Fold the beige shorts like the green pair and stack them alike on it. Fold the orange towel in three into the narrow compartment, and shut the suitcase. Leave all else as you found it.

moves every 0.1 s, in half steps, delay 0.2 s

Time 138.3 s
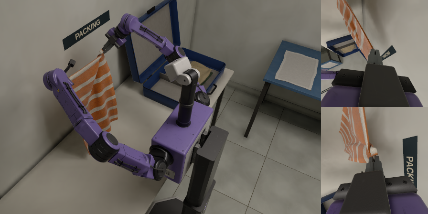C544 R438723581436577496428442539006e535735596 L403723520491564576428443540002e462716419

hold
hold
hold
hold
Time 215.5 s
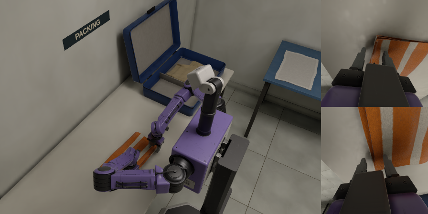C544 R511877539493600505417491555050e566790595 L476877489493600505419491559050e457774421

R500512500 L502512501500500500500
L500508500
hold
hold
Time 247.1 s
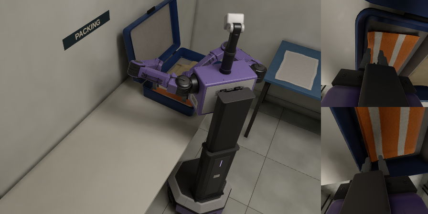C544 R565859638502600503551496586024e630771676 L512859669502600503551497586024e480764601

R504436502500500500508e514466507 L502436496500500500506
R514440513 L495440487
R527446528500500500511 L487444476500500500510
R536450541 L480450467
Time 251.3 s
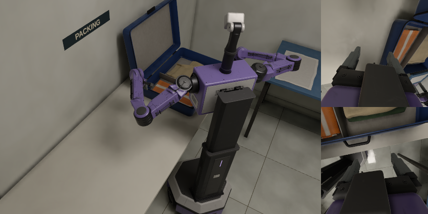C544 R646837692477597512551501586094e730771643 L488837626516595526549469582080e493784528

Le489444504
Le490440502
Le491446505
Re500500500 Le495448506
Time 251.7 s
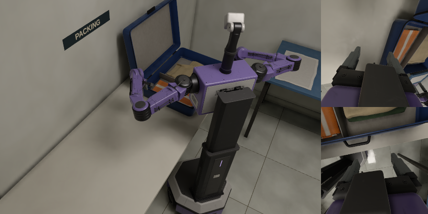C544 R646837692477597512551501586094e730771643 L488836626516595526549469582080e491774528

Le495448506
L490500507504490502500
L475500515507476503500
L461500526514462504500
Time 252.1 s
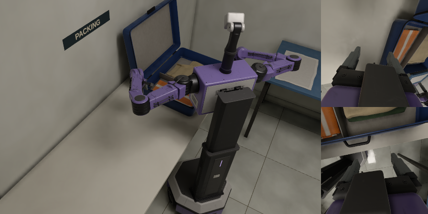C544 R646837691477597512551501586094e730771643 L488837626516595526549469582080e490767529

L452500531516458503500
L451498534516458503500
L451496534517460501500
L452492537520460500500
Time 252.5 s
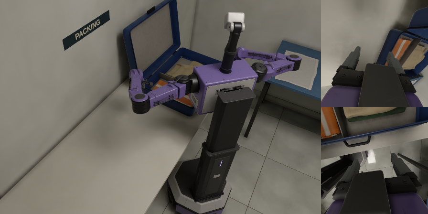C544 R646837691477597512551501586094e730770643 L483836629509593534534465587080e490766529

L452492537522460499500
L454488536522460499500
L455488534523462498500
L455484534524462496500
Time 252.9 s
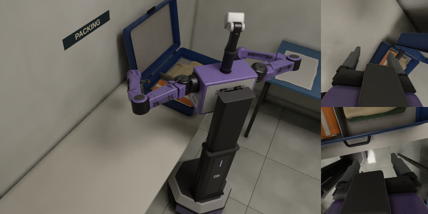C544 R646837692477597512551501586094e730770643 L474836636499589545513455588080e489769530

L455484534527464495500
L458480533528464493500
L459480531528466491500
L461476532529468489500
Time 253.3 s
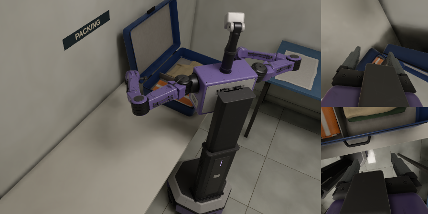C544 R646837692477597512551501586094e730770643 L466833642488581557490442580080e489771530

L461474532531468490500
L463474531532470488500
L466472530532472488500
L468470527533474487500
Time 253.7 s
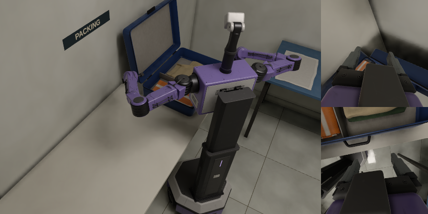C544 R646837691477597512551501586094e730770643 L459829648481571568471430565080e489774531

L469468528534476485500
L470468526534478483500e499512502
L472466527535480481500
L476466524536480479500
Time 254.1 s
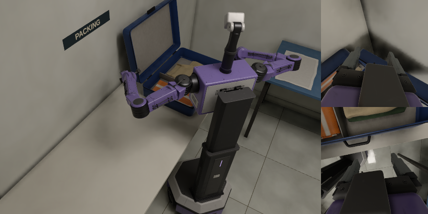C544 R646837692477597512551501586094e730770643 L454825653476561576458423548080e489776531

L478464523536482479500
L481464522537486478500
L482462520537488478500
L484460519536490475500
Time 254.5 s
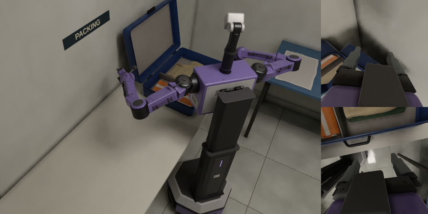C544 R646837692477597512551501586094e730771643 L449818658472545585442422523080e489780532

L487460518536492475500
L490460517536494475500
L492460516536496475500
L494460513534498474500e482452509
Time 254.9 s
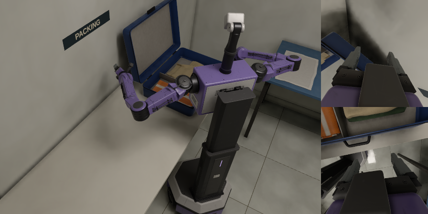C544 R646837692477597512551501586094e730771643 L447812661473532591431428505080e489783532

L497462512532502473500e477422516
L499464511532504473500e478424518
L501462512533506471500e483452518
L500456509533508471500
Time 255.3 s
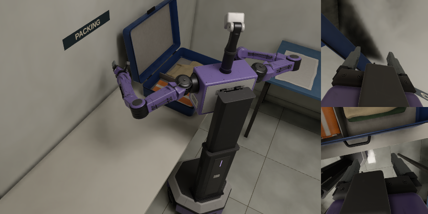C544 R646837691477597512551501586094e730771643 L445805663476515596420442489080e486774535

L501456507531512471500
L501458507531514471500
L501460507530516470500
L501462507528518469500
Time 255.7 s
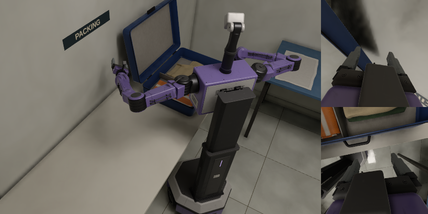C544 R646837692477597512551501586094e730771643 L446797665482501598410459484080e484770537

L501462507525520470500
L501464507523522469500
L501466507523524471500
L501466507521526470500
